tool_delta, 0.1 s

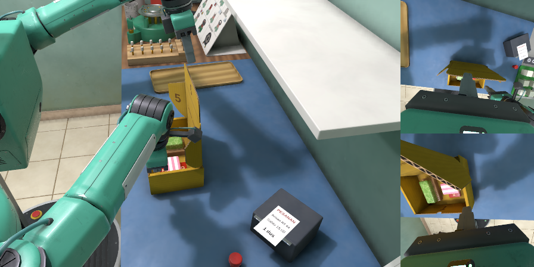R -104 595 570, -5 97 25, 19 25 -95, 0. L -22 389 750, 20 98 -4, 19 -8 -98, 0. Base. Camera 706, 0 65 76, 100 -1 0

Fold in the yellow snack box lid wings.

R499500499500500500501 L498499499500501500500 B500500500
